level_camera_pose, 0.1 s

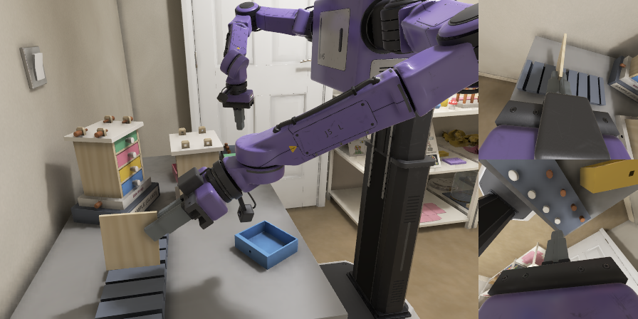R -5 310 1125, 6 98 16, -94 0 35, 0. L -147 302 477, -84 52 -15, -21 -5 98, 4. Base. Camera 428, -1 36 93, 100 3 0
R499578531506598516406500535000 L463576369416552485479495598004 B500500500

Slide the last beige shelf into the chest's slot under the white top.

L468572372410540483474480594000
